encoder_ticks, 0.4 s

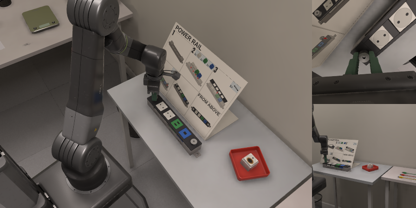R joints -19 35 103 0 42 -110, 469 73 64, 0 0 -100, -77 -63 0, 22. Torso joints 425. Camera -56 -481 1005, 42 44 -80, 72 -69 0
1831,2442,3218,2049,2531,794,22,425

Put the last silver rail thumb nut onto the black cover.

1831,2444,3219,2048,2529,1367,0,424
